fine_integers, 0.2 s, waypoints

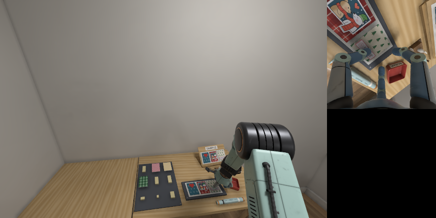R 417 -354 36, 28 -18 -94, 18 -96 23, 57, tips 0 -36 146, 32 18 147, -32 18 147. Base. Camera 57 176 739, 87 -35 -34, -37 -93 0
41706,-35368,3572,28924,3089,3871,5659,0,-3559,14589,3151,1846,14666,-3186,1838,14652,0,0,0

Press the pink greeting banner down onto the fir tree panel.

41707,-35365,3972,28920,3216,3885,6710,0,-4459,14689,3751,2146,14666,-3686,2138,14652,-19,-16,-2
